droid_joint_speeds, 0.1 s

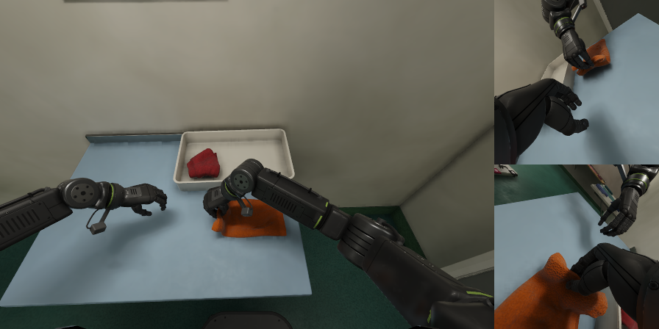R joints 39 11 -63 84 60 -65 -39, 424 92 57, 0 -2 -100, -6 100 -2, 5, tips 12 25 105, 19 44 106, 3 42 106, -11 39 103, -24 40 92. L joints 23 73 -52 107 98 -36 -50, 418 270 92, 4 -8 -100, -48 87 -9, 26, tips 13 -20 104, 17 -59 105, 4 -59 105, -10 -59 102, -23 -61 91. Torso joints 830. Base. Head 0 52. Camera 129 2 673, 62 0 -78, 0 -100 0

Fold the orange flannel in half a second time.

[0.01, 0.00, 0.01, -0.01, 0.01, -0.01, 0.00, 1.00, 0.000, 0.000, 0.000, 0.000, 0.000, 0.000, 0.000, 0.000, 0.000, 0.000, 0.000, 0.000, 0.000, 0.000, 0.000, 0.04, 0.00, -0.03, 0.03, -0.14, -0.03, 0.13, 0.67, 0.000, 0.000, 0.000, 0.000, 0.000, 0.000, 0.000, 0.000, 0.000, 0.000, 0.000, 0.000, 0.000, 0.000, 0.000, 0.000, 0.000, 0.000, 0.00, 0.00, 0.00]
